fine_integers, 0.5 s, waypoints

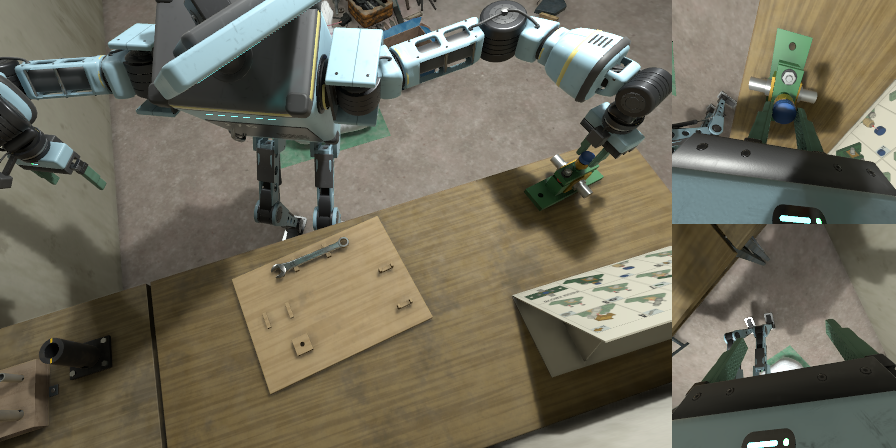R 353 -356 247, 0 0 -100, 0 -100 0, 110. L 90 802 144, 1 0 -100, 82 58 0, 31. Base. Camera 705 358 973, -40 -14 -91, -16 98 -8
35306,-35563,24732,-31407,26,-75,11000,8975,80232,14426,14400,27869,51,3077,0,0,0

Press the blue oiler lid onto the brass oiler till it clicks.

35301,-35557,24734,-31408,27,-76,11000,8940,80241,13140,14400,27869,51,2090,0,18,3
